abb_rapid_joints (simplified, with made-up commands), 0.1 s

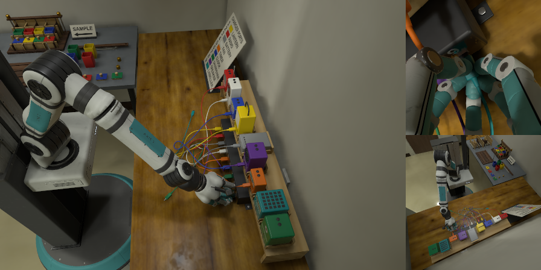R joints 27 25 113 -104 -18 -96, 657 -216 25, 65 1 -76, -76 -1 -65, 9, tips 0 -16 143, 14 -4 148, 5 9 146, -6 9 146, -13 -4 148. Torso joints 470. Base. Camera 509 -632 906, 9 62 -78, 99 -13 1
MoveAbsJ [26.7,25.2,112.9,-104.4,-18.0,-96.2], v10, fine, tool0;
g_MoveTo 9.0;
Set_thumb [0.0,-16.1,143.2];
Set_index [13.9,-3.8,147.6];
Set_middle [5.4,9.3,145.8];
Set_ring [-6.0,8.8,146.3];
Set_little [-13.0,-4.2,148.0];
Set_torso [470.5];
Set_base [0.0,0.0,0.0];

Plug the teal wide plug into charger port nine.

MoveAbsJ [26.7,25.3,112.3,-105.1,-18.1,-95.4], v30, fine, tool0;
g_MoveTo 0.4;
Set_thumb [0.0,-15.6,142.8];
Set_index [-2.1,0.6,138.5];
Set_middle [-0.4,-1.2,139.5];
Set_ring [0.7,-1.4,139.2];
Set_little [3.0,1.3,138.7];
Set_base [-0.1,-0.1,0.0];
